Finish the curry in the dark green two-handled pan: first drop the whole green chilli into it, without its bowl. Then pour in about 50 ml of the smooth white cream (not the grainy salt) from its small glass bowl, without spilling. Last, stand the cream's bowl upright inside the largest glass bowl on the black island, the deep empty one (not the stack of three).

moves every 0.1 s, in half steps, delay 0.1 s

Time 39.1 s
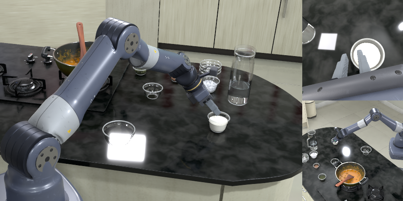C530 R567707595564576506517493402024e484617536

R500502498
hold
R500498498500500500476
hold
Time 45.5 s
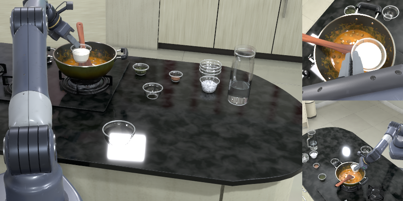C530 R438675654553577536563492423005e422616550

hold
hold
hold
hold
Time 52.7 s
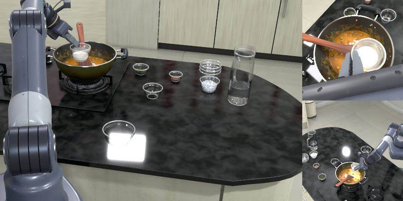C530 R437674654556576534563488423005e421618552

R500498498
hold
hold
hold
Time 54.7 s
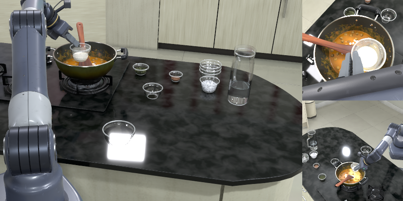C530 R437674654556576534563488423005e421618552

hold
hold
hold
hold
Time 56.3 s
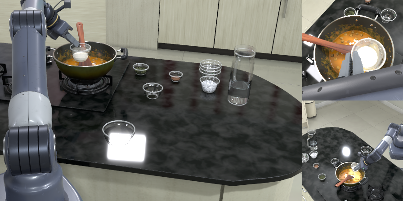C530 R437674654556576534563488423005e421618552

hold
hold
hold
R504486493
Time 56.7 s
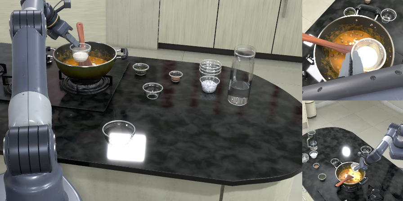C530 R437674654556576534563488423005e421618552

R506474483
R512462466500498500500
R517458449500496500500
R524462427
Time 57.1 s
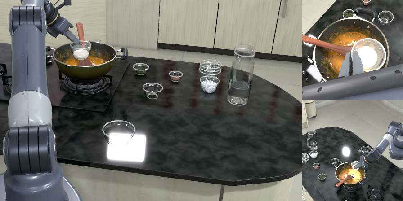C530 R439669651556576534563488424005e422613548

R530474410
R535486397
R538494390498500500500
R539498388
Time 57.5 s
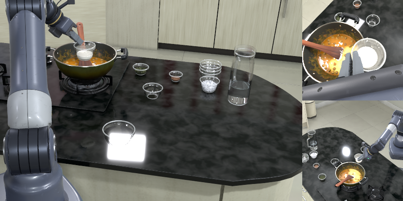C530 R445664633555576535565488425005e426595532

R538498390
R538500392498502500500
R538500390
R538508394498504500500
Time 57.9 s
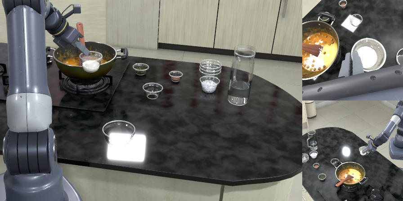C530 R453664610555576535565488425005e431583513

R537518397500506500500
R534534403
R533548407498504500500
R532562411498506500500
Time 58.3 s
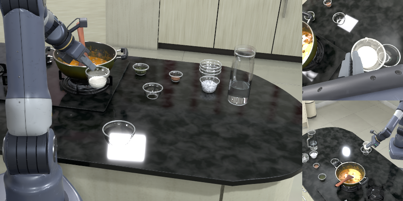C530 R461668588556576534563488423005e434578497

R531568417500506500500
R526564426500506500500
R522554435498506500500
R516538454498504500500
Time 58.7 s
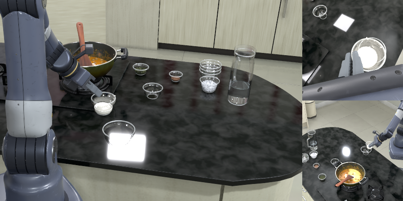C530 R467682570557576531560488421005e435577492

R511524470500504500500
R505510485
R503502495
hold
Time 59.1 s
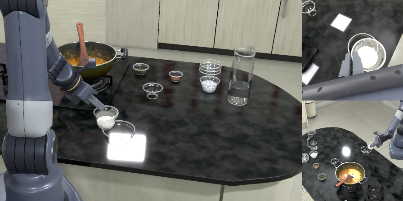C530 R469688563557576530558488419005e436577493

hold
hold
hold
hold
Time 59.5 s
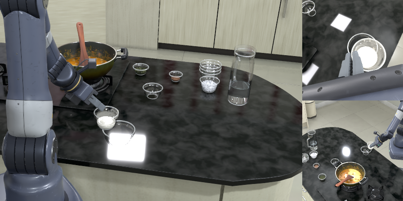C530 R470688563558576530558488419005e436577493

R500500500
hold
hold
hold
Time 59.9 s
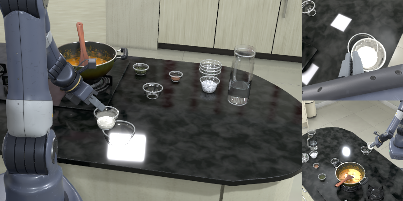C530 R470688563558576530558488419005e436577493

hold
hold
hold
hold
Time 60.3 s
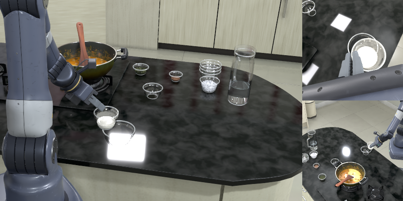C530 R470688563558576530558488419005e436577493

hold
hold
hold
hold
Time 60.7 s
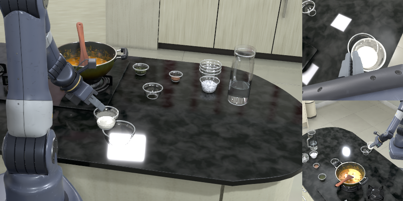C530 R470688563558576530558488419005e436577493

hold
hold
hold
hold
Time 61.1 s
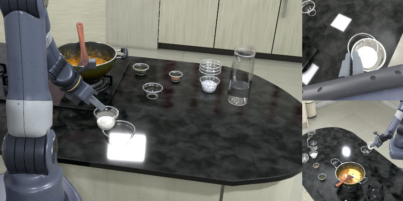C530 R470688563558576530558488419005e436577493

hold
hold
hold
hold
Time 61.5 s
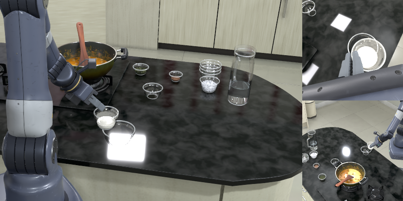C530 R470688563558576530558488419005e436577493

hold
hold
hold
hold
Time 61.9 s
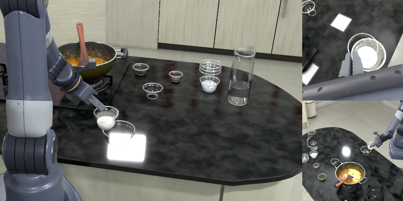C530 R470688563558576530558488419005e436577493

hold
hold
hold
hold
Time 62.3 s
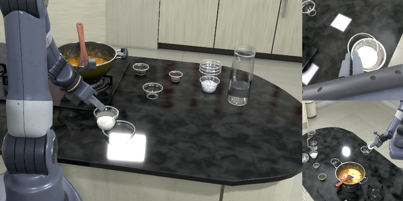C530 R470688563558576530558488419005e436577493

hold
hold
hold
hold
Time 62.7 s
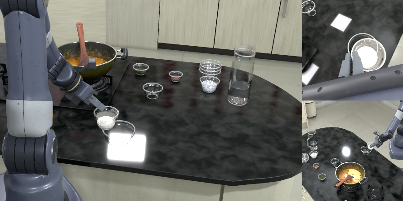C530 R470688563558576530558488419005e436577493

hold
hold
hold
hold
